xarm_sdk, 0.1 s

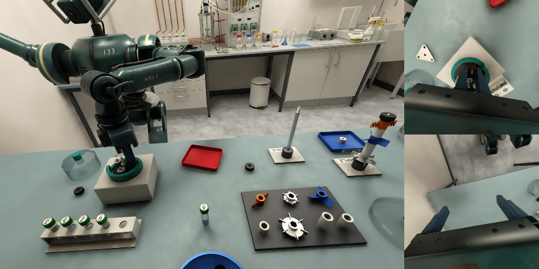R 350 -373 1083, 0 0 -100, 0 100 0, 110. L 547 217 873, -1 0 -100, 84 54 -1, 18. Base. Camera 919 426 1203, -82 -2 -57, 2 100 -7
right.set_servo_cartesian([349.7, -373.0, 1083.1, 180.0, 0.0, -180.0])
right.set_gripper_position(850)
left.set_servo_cartesian([547.3, 216.6, 873.1, -179.7, -0.4, 122.7])
left.set_gripper_position(137)
base.move(0.0, 0.0, 0.0)

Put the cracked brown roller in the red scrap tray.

left.set_servo_cartesian([547.3, 216.6, 882.1, -179.7, -0.4, 122.7])
left.set_gripper_position(103)
